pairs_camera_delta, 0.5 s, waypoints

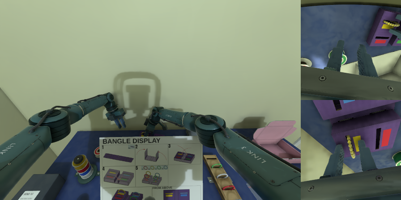R -29 229 697, -37 77 52, -20 48 -85, 28. L -188 174 665, 33 88 34, 91 -20 -35, 26. Base. Camera 603, 0 -86 -51

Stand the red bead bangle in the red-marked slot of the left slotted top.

R: position x=+39 y=-23 z=-32 rotation rx=+0.0 ry=-0.6 rz=-0.4 | base forward=+0 left=+0 turn_left=+0.0
